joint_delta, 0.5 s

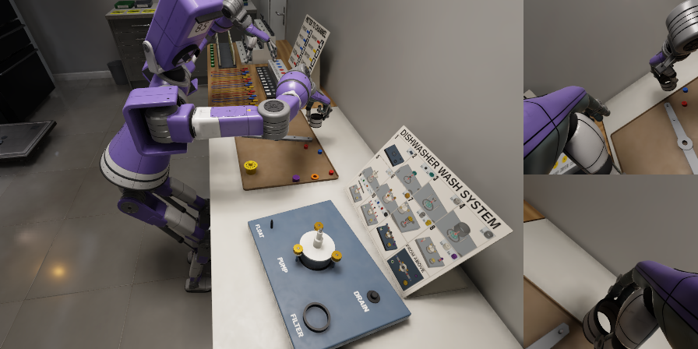R joints 118 12 -86 79 57 -75 62, 625 48 146, 0 0 -100, 99 13 0, 46, tips 15 16 124, 24 76 125, 6 77 125, -10 42 56. L joints 144 69 -73 126 90 -97 56, 419 238 333, 0 0 -100, -100 0 0, 96, tips 15 12 123, 21 -106 124, 4 -106 125, -13 -107 122. Torso joints 409. Base. Camera 235 -918 730, 12 74 -66, 99 -16 -1

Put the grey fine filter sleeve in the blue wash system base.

R529598510483506449530486t501512498i500494500m500495499r500499501 L501500500500500499500500 B500500500
